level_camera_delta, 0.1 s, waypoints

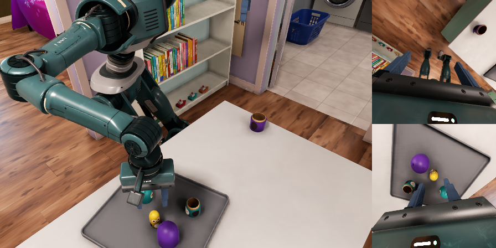R -89 558 384, -1 100 0, -99 -1 -10, 48. L 212 339 1040, 0 100 0, -28 0 -96, 110. Base. Camera 660, -1 64 77, 100 1 0

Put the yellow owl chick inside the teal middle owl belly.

R500506499 L500500500 B500500500
